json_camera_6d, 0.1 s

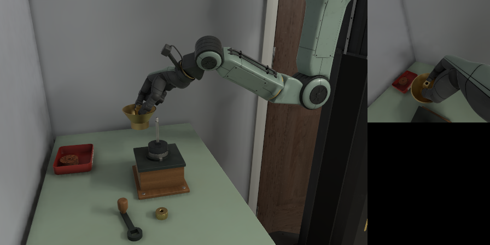R -127 -42 924, -56 82 8, -38 -35 85, 10, tips 19 36 148, 21 75 150, 8 54 76, -14 51 68. Camera 504, 0 -92 -38
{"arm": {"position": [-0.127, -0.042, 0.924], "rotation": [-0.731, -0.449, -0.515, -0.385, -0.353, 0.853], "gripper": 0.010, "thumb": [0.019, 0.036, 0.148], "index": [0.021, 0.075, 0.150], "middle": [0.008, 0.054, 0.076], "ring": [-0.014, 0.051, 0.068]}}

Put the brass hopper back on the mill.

{"arm": {"position": [-0.109, -0.068, 0.885], "rotation": [-0.724, -0.443, -0.528, -0.403, -0.349, 0.846], "gripper": 0.000, "thumb": [0.021, 0.046, 0.146], "index": [0.023, 0.064, 0.147], "middle": [0.008, 0.054, 0.075], "ring": [-0.014, 0.051, 0.067]}}
